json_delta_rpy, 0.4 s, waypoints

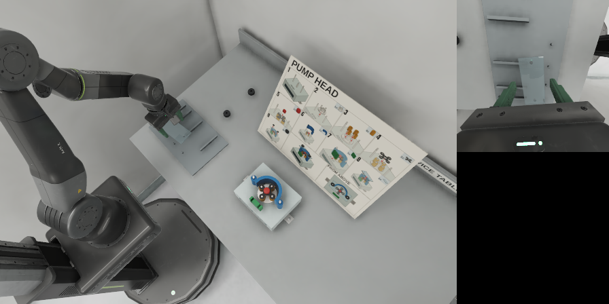R 434 95 55, 0 -1 -100, -99 -12 0, 70. Camera 347 -483 941, 16 37 -91, 72 -68 -15

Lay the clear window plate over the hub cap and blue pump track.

{"arm": {"position": {"x": -0.6, "y": -1.6, "z": -28.1}, "rotation": {"roll": 0.4, "pitch": -0.1, "yaw": 0.0}}}
